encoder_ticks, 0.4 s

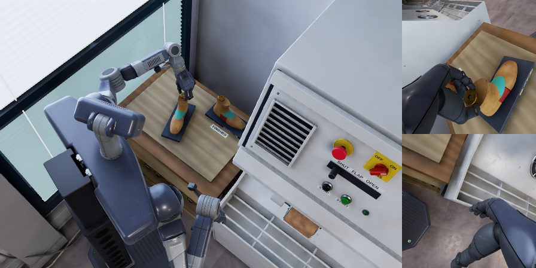R joints 102 69 -83 144 75 -102 38, 222 -270 238, -42 0 -91, 91 0 -42, 96, tips 15 -12 123, 21 106 124, 4 106 125, -13 107 122, -28 104 102. L joints 51 67 -69 56 96 -91 -87, 528 307 169, 0 0 -100, -4 100 0, 30, tips 17 -24 124, 24 -69 126, 5 -69 125, -10 -43 56, -22 -42 51. Torso joints 584. Base. Camera -112 -570 1666, 33 38 -86, 81 -59 6
3209,2830,1105,3690,2901,891,2475,96,15,-12,123,21,106,124,4,106,125,-13,107,122,-28,104,102,2630,2812,1263,2682,3143,1007,1059,30,17,-24,124,24,-69,126,5,-69,125,-10,-43,56,-22,-42,51,584,0,0,2048

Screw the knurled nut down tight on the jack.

3209,2829,1101,3689,2897,892,2475,96,15,-12,123,21,106,124,4,106,125,-13,107,122,-28,104,102,2800,2721,1214,2972,2942,1256,1610,43,16,-18,124,24,-76,125,6,-76,125,-10,-41,63,-21,-39,57,585,0,0,2048
